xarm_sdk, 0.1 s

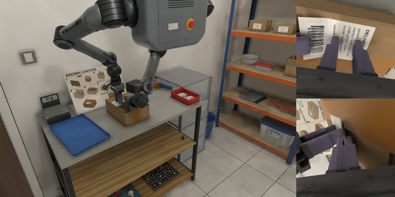R 277 124 123, 89 7 -45, -45 -3 -89, 2. L 346 129 118, 0 -5 -100, 100 7 0, 28. Base. Camera -770 594 714, 76 -47 -44, -54 -84 -3
right.set_servo_cartesian([276.8, 123.7, 123.3, -116.7, 0.1, -85.9])
right.set_gripper_position(20)
left.set_servo_cartesian([346.3, 129.1, 117.9, 180.0, 2.9, 94.1])
left.set_gripper_position(254)
base.move(0.0, 0.0, 0.0)

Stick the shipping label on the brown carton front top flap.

right.set_servo_cartesian([275.6, 123.3, 125.0, -116.1, 0.1, -85.9])
right.set_gripper_position(94)
left.set_servo_cartesian([345.9, 129.6, 114.6, 179.8, 3.2, 94.0])
left.set_gripper_position(253)
